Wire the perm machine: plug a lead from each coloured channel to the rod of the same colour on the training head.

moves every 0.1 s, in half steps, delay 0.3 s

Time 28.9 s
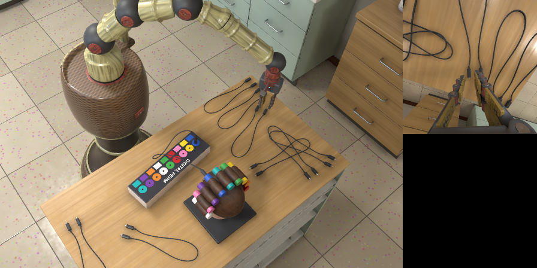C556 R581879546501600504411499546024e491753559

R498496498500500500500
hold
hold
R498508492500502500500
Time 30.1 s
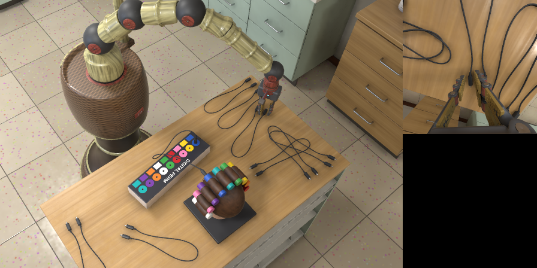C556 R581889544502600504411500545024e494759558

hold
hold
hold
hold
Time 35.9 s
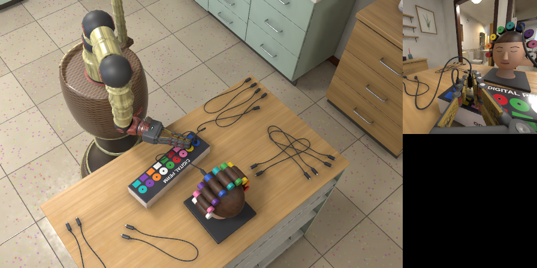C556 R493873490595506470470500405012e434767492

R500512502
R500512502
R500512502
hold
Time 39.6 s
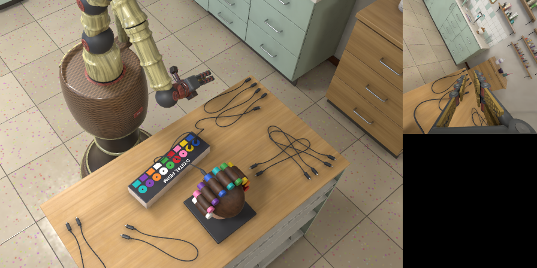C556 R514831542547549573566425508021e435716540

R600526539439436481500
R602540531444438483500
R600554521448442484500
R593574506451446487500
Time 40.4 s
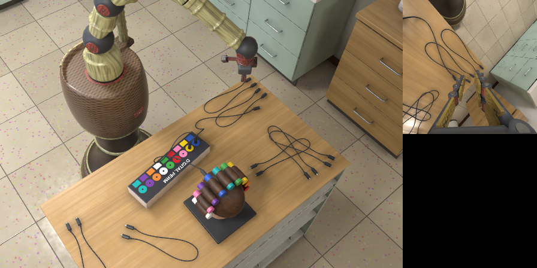C556 R554845556506594532499468595024e463723558

R531620482473470499500
R512598489484482499500
R499566494492492500500
R493530495498498498500
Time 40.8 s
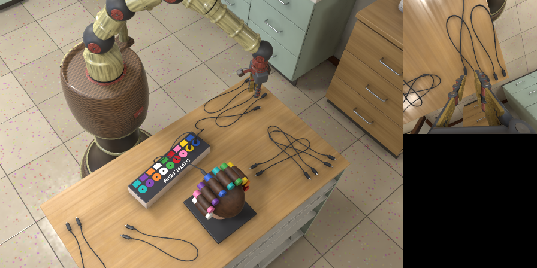C556 R568868551502600508469493595024e481738561

hold
R496498499
hold
hold
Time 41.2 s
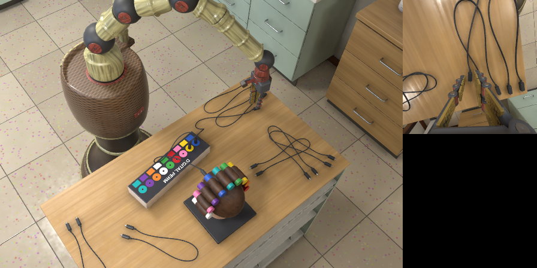C556 R570883550501600501460500592024e488747562

hold
R496516499500506500500
R496534501500510500500
R496538501
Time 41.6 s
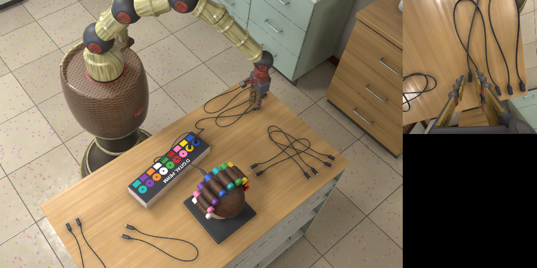C556 R570884550502600501460500592024e488747562

R498524500500502500476
R496512501
R496506499
R496504499500500498500
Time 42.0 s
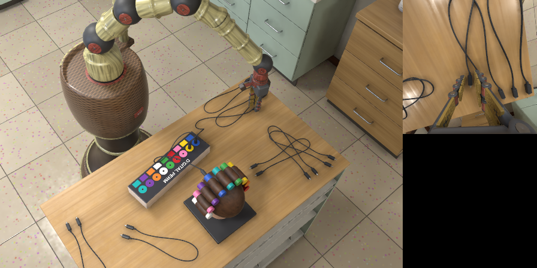C556 R570889550501600501464500593024e490751562

R498502498
hold
hold
hold
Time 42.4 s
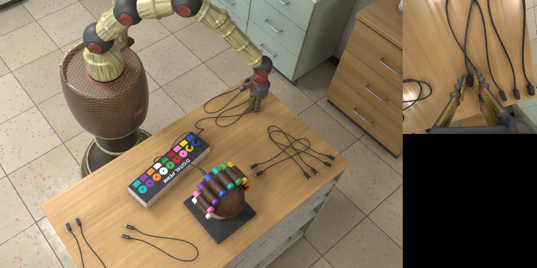C556 R570891551501600501464500593015e491752562

hold
R498470498
R498434498497500496500
R500388500496504493500
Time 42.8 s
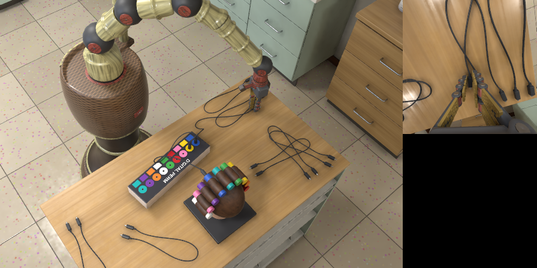C556 R570891551501600501464500593012e491752562

R499362504495506493500
R504346507494508491500
R505348507492510489500
R507350503492512489500
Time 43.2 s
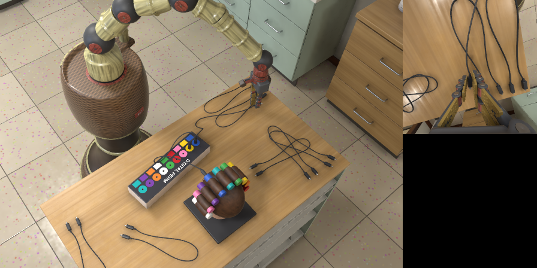C556 R570881550504600499465502594012e485744563

R508350498490514490500
R503348483490518490500
R493354465490524490500
R481366436490528490500
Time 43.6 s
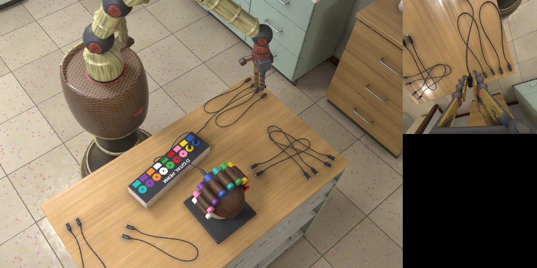C556 R572851552512599493472510595012e472729567

R474382411490534492500
R468402390489538494500
R463420377487542496500
R456442370488544500500
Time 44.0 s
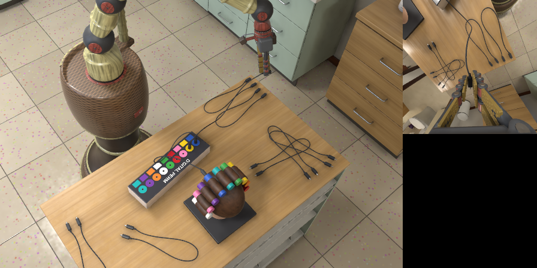C556 R571822545517597484488518598012e460719568

R453454365488546500500
R448468361488548502500
R442480361487548505500
R434500364487548509500
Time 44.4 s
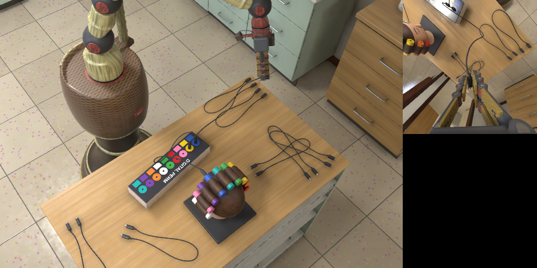C556 R564806522514595473516525596012e454715563

R429520369488546513500
R424550385491542516500
R421574399492540520500
R420594414494536522500
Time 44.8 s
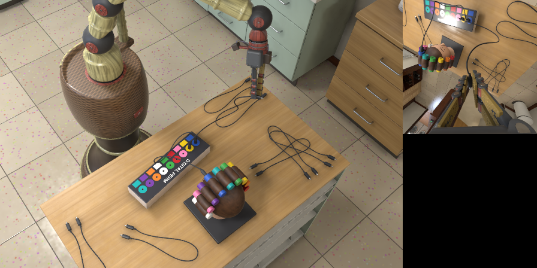C556 R553801494501593463545533583012e455717556

R423604421494532524500
R432610424496530521500
R444608425496526519500
R463586438498516513500
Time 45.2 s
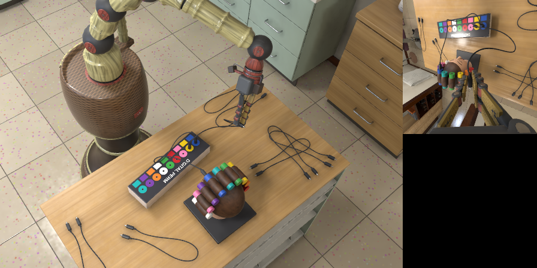C556 R538815473479590461561543566012e461724545

R479558455499506504500
R489524478498502500500
hold
hold
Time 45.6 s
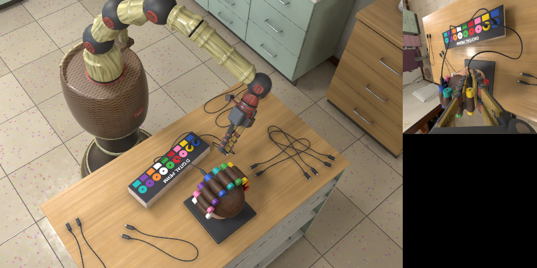C556 R528836459460585466565553555012e470737534

hold
hold
hold
hold
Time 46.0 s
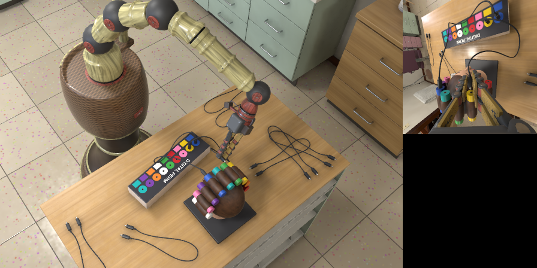C556 R526839456460585465566553553012e471739532

R496498501
hold
hold
R498498498
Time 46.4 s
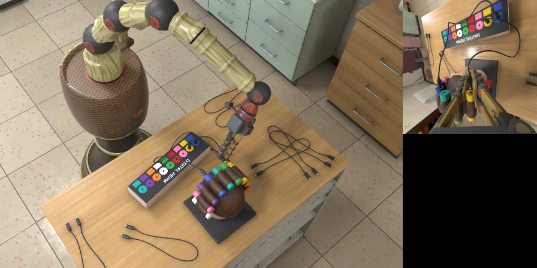C556 R527839456460585465566553553012e471739532

hold
hold
R501496496502500500500
R506496491504500501500
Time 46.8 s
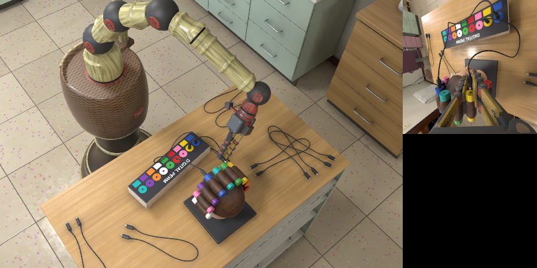C556 R527840456460585465566553553012e471739532

R507496486
R507496486
R506496489
R506496489
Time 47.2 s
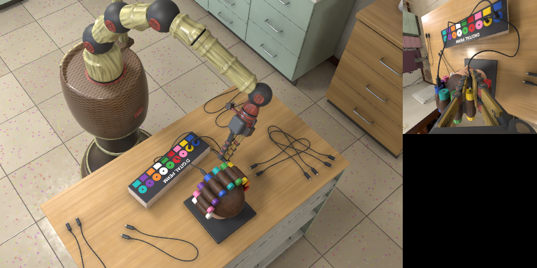C556 R528839455459585466565553554012e472741531

R507496486
R509498486498498498500
R509498486
R506498489
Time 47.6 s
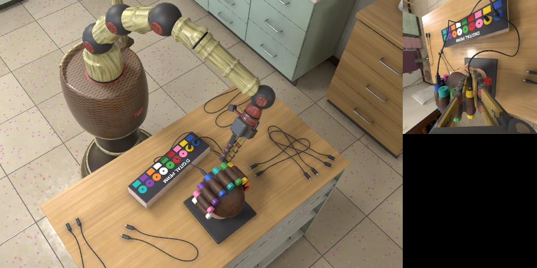C556 R529839453458585468565553555012e474743529

R499498496
R496498499
R496496501
hold
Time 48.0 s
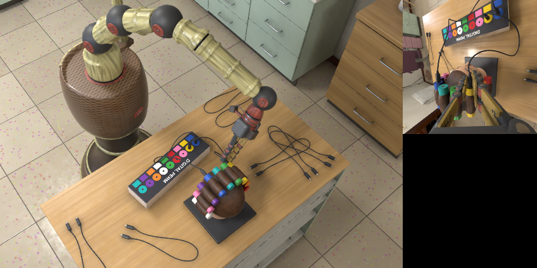C556 R530839452458585467565553554012e475745528

hold
hold
R498496498500500500510
R498496498500500500509
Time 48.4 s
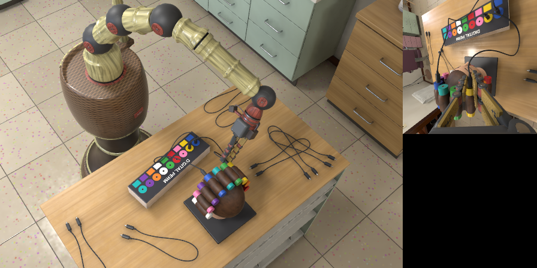C556 R530839452459585467565553554012e474744529

hold
hold
hold
hold
R495492503
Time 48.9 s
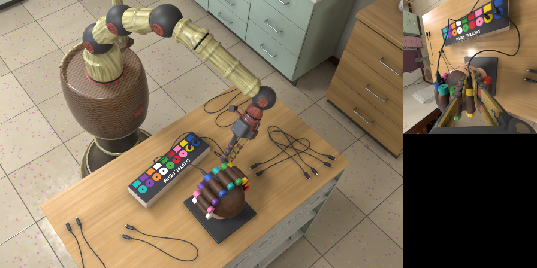C556 R530839452458585467565553555012e475744529

R491462516499504496500
R482428524498510492500
R451404501497524484500
R417406470495538476500
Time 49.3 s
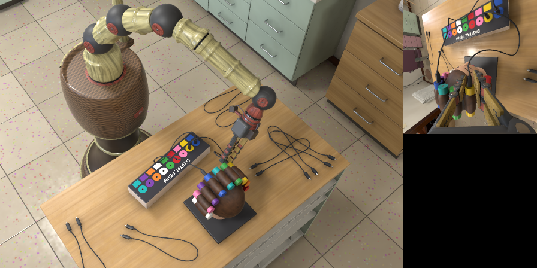C556 R530839452459585467565553555021e474743529

R395414441494550469500
R393424434495558466500
R393440434497566466500
R393456434499570465500
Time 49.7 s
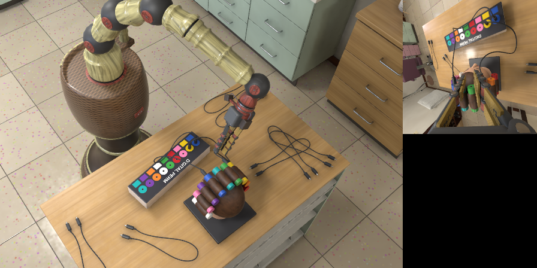C556 R522823453463588470577547542021e464732531

R391484432500574467500
R389508432500576471500
R393538436503580475500
R402558440504582477500
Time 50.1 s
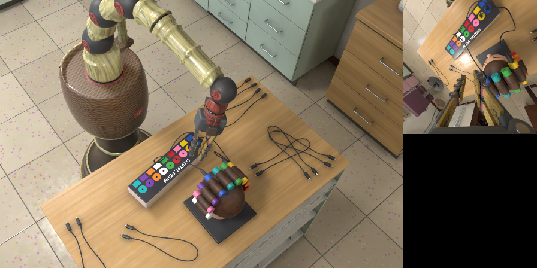C556 R500812439474595482596526502021e447723527

R411578444504582479500
R417586451503582483503
R422596456502582489500
R427600459499580494500
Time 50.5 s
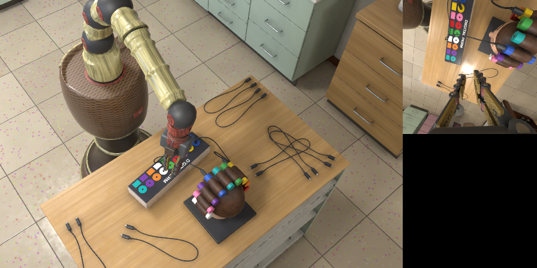C556 R479818426487599495586509449021e435724517

R431606459497578496500
R431608459496574499500
R431614461494570501500
R433616462495566503500
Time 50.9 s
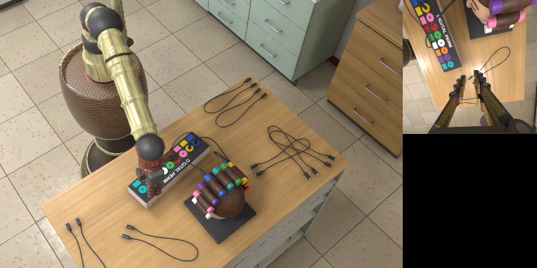C556 R463838416494600502544504410022e429731506

R443622469495558503500
R454622472494548501500
R475602487496530501500
R491570498496514501500
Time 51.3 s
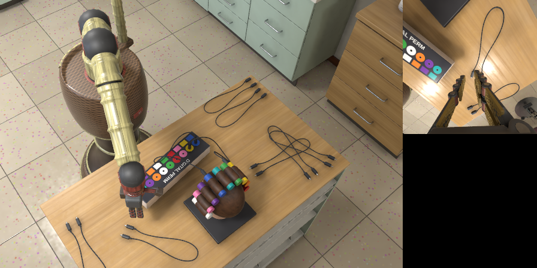C556 R450858408496600503500503400024e425742495

R502530502496504501500
hold
R501496504
hold
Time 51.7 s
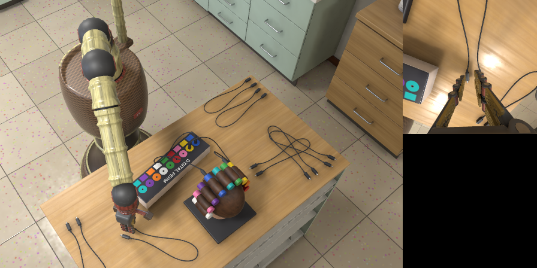C556 R442881403495600503470502404024e424754486

hold
hold
hold
R501494506
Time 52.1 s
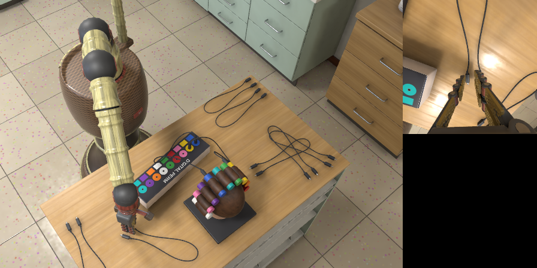C556 R443884403495600502470500405024e424755486

hold
hold
hold
R500504510
R501512516
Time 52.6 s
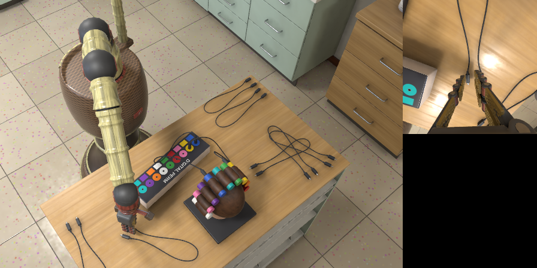C556 R443884403495600502470500405024e424754486

R499516516500502500500
R500516508
R499518504
R498520502500500500476
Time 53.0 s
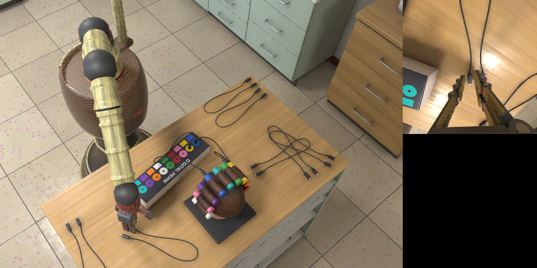C556 R443886405495600502470500405024e424755487

R498512502
R499506504
hold
hold
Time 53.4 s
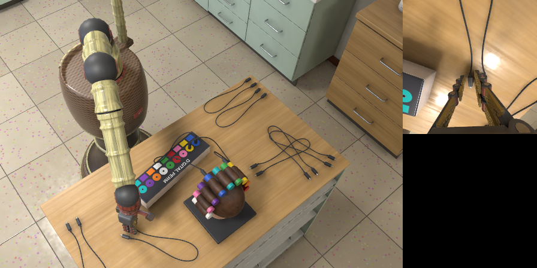C556 R443890405495600502469500405024e425757486

R498496502
hold
hold
hold
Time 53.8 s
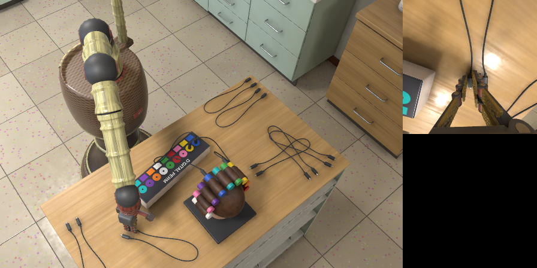C556 R443891405495600502469500405013e425757485

hold
R501470504501500496500
R500442508504500489500
R500414518510498467500
R499408535518498446500
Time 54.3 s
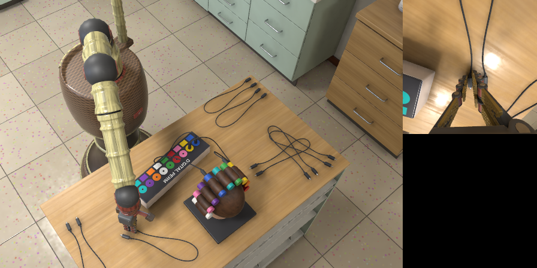C556 R443891405495600502469500405012e425757485

R501412545518498427500
R502424551516500415500
R505436554506504409500
R507440554498510407500
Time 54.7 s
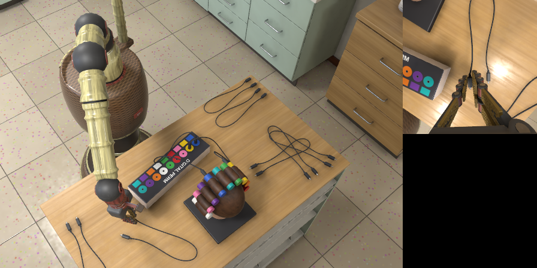C556 R443875410521597509472515405012e417749489

R505446556488520409500
R502452561481530412500
R501462565472542420500
R499470567466552433500
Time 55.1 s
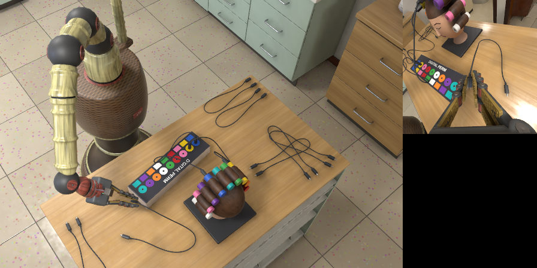C556 R445863420573568509482531406012e399745492

R498488570464560452500
R500506571464562471500
R506540560462560491500
R510564541462554505500
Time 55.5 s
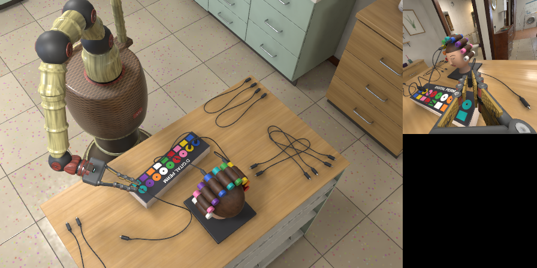C556 R445856433594522472468523408012e389747498

R512572518473536509500
R510560500487516507500
R505534497
hold
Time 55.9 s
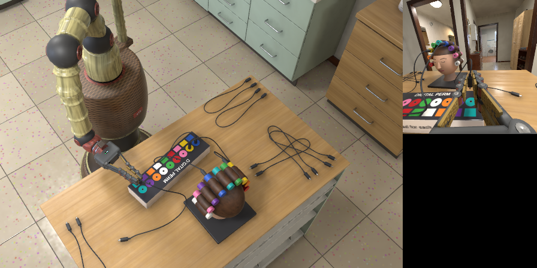C556 R447865443576505435435503424012e394755502

R499496506500502502500
Re503498463
Re502502461
Re502506467
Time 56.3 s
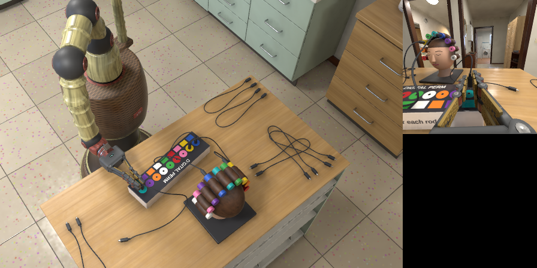C556 R448871442574505432432499426012e397764498

R500498500
hold
hold
hold
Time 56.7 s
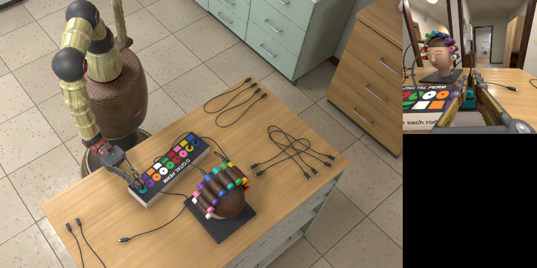C556 R448871442573506432432499427012e397763494

R498502509495500497500
R496508513493500495500
R498510511
R499506504498500498500
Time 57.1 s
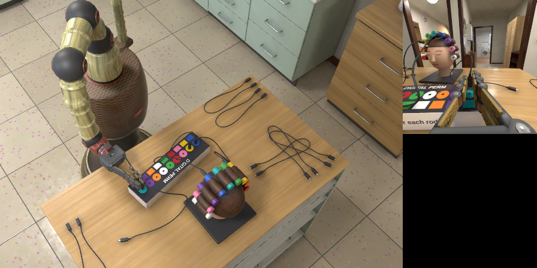C556 R448871442573505432432499427012e397763494

R500506502
R501510504
R501510504
R501512504
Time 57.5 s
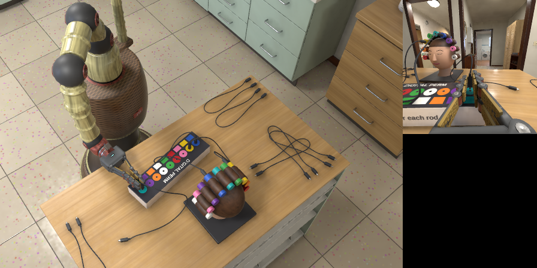C556 R448873443573502432432498427012e397767493

R500512502
R500512502
R500512502
hold
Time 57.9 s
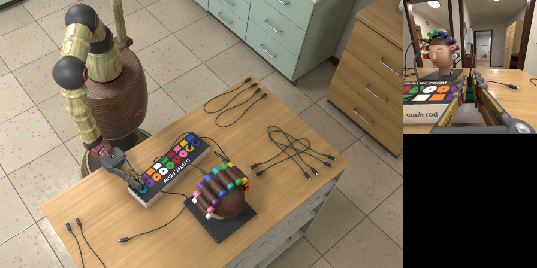C556 R447875443573501432432498427012e397770492

R501502504
R501496504500500502500
R501494504
hold
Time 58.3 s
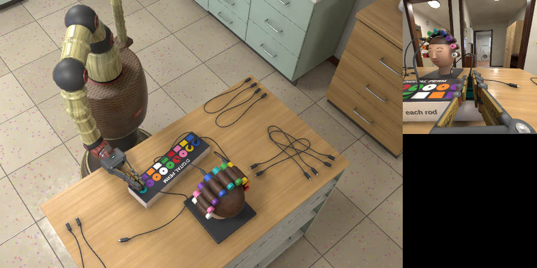C556 R448877443573501432432498427012e397772491

hold
R499496504
R499496504500500500510
R499498504500500500509
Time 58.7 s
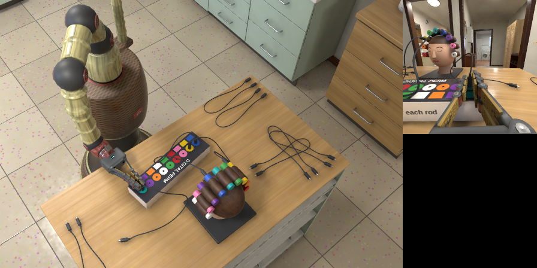C556 R448877443573502432432498427012e397771491

hold
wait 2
R500496502
R495492505
R474478522504498497500
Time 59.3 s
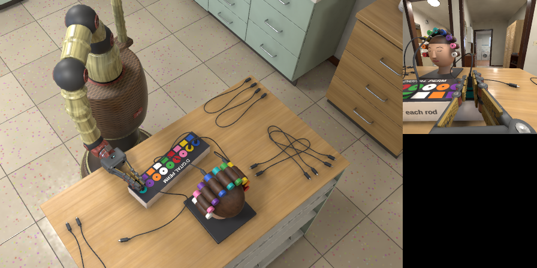C556 R448877443573502432432498427014e397771491

R447460533507494495500
R431436514511480492500
R431422479513464493500
R446426445511446506500
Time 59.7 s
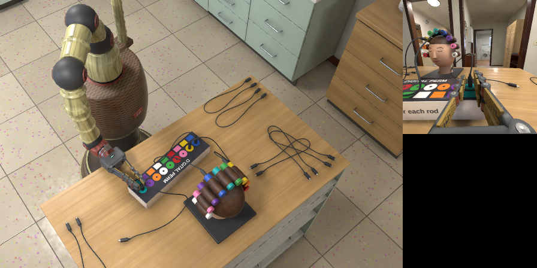C556 R446876445573502432432499427021e395770492

R466444429511434522500
R486468417511428543500
R497488413510428561503
R507504413507434578503
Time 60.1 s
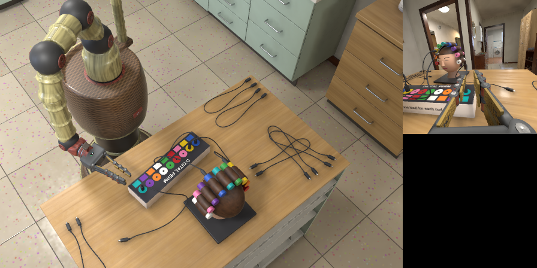C556 R433862443587505450450507414021e379757497

R512512414503444587500
R518516415496458593500
R520520415490470594500
R521526412484480593500
